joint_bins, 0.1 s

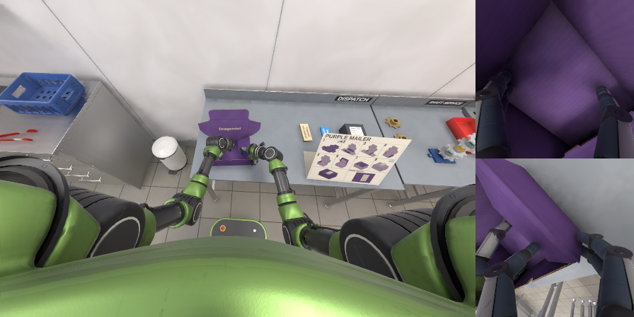R joints -12 0 88 52 -50 117, 528 -20 62, 18 31 -94, -55 -76 -35, 57, tips 0 -33 146, 12 42 147, -12 41 147. L joints -10 9 76 22 -51 134, 571 112 17, 7 9 -99, 70 -71 -1, 126, tips 0 75 145, 12 -74 147, -12 -74 146. Torso joints 731. Base. Camera 93 4 916, 44 3 -90, 7 -100 0

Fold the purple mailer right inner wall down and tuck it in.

125 127 129 120 131 132 121 128 128 128 128 128 128 128 128 128 128 128 128 128 128 128 237 128 128 128 128 128 128 128 128 128 128 128 128 128
